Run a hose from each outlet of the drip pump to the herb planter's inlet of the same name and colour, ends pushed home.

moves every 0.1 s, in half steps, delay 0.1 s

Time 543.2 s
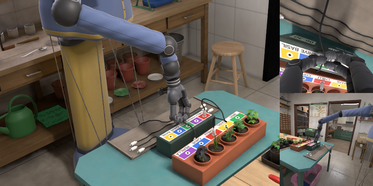C529 R527755638513599492552500585000t500489660i515507661m485504660e421618638

hold
hold
R501496504
hold
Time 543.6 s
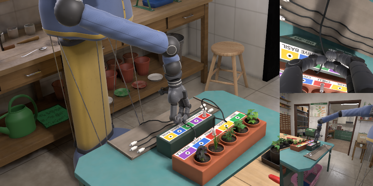C529 R527755638512599493552500585000t500489660i515507661m485504660e421618638

R501500504
R499502503
Rt500506496i500496497m500498498
R499498503t500500498i500502498m500505499
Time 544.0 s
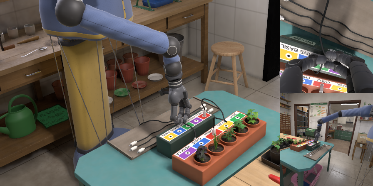C529 R527755638512599493552500585000t500489660i515507661m485504660e422618638

Rt500495499i500508499m500511500
Rt500493499i500509499m500512500
Rt500493500i500508500
Rt500496500
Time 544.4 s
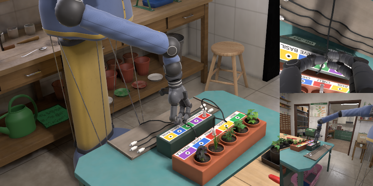C529 R527756638512599493552500585009t500483658i515515660m485515660e422618638

Rt500499500i500501500
hold
Ri500499500
hold
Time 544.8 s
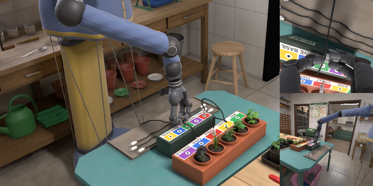C529 R527756638512599493552500585012t500482658i515516660m485516660e422618638

hold
hold
hold
hold
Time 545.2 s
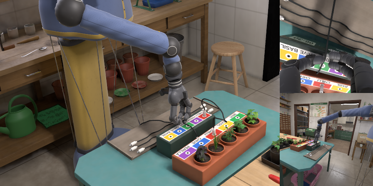C529 R527756638512599493552500585012t500482658i515516660m485516660e422618638

hold
hold
hold
hold
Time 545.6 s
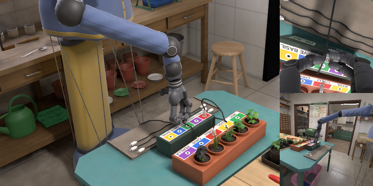C529 R527756638512599493552500585012t500482658i515516660m485516660e422618638

hold
hold
hold
hold
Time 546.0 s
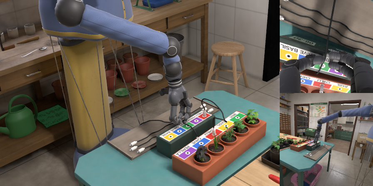C529 R527756638512599493552500585012t500482658i515516660m485516660e422618638

hold
hold
hold
hold
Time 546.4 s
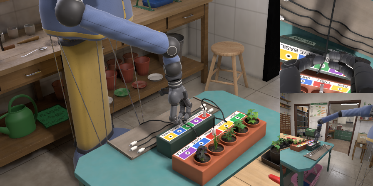C529 R527756638512599493552500585012t500482658i515516660m485516660e422618638

hold
R498472505t500497500i500504500m500503500
R493448509t500496500i500505500m500504500
R478440523499504498500t500494500i500506500m500506500
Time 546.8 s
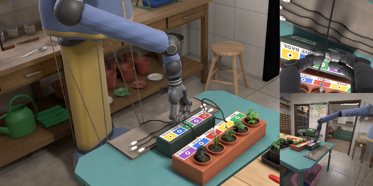C529 R527751639512599492552500585016t500480658i515518660m485518660e419616638

R461450539497506499500t500497500m500504500e454482497
R439472556497508497500t500497500i500503500m500503500e446490498
R425494569497510497500t500498500i500502500m500502500
R419506575497512497500
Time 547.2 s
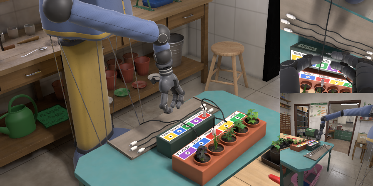C529 R515744650514598489558501582024t500476658i515523660m485523660e407614637

R417506576496512495500i500501500e434514500
R417506576496512495500i500501500m500501500
R419506575497512497500
R420506573497512497500
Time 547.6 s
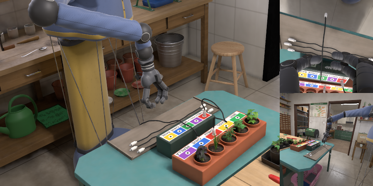C529 R495747667517597484566501575026t500475658i515524660m485524660e394617637

R422506572497512497500t500499500i500501500m500501500e441532506
R420506573496512495500e443536505
R418508574497512497500t500498500i500501500m500501500e451532505
R422514572497510497500i500501500e465522504
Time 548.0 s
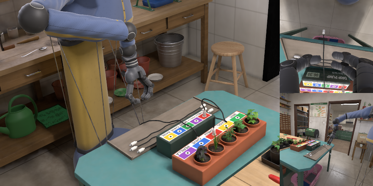C529 R477748683519596480572501569028t500474658i515525660m485525660e383624638

R425528569497510497500e473526503
R441546555497508497500e485534505
R461564535497506497500e492536503
R481580517e494540500
